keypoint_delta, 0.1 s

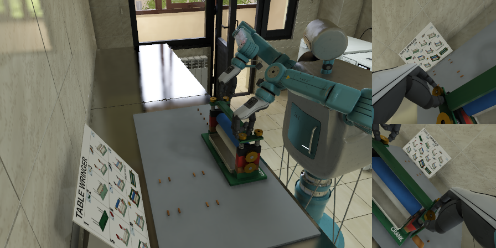R 165 501 1095, 0 100 0, -91 0 -41, 14, tips 15 26 124, 15 67 126, 6 43 74. L 182 501 790, 0 100 0, 92 0 40, 14, tips 15 -26 125, 15 -67 126, 6 -43 74. Base. Camera 713, -1 50 87, 100 2 0

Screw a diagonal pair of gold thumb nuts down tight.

R500500500488500493513501505t501513497i502486496m500500497 L500501500487499494513499505t502482494i503518494m500500497 B500500500
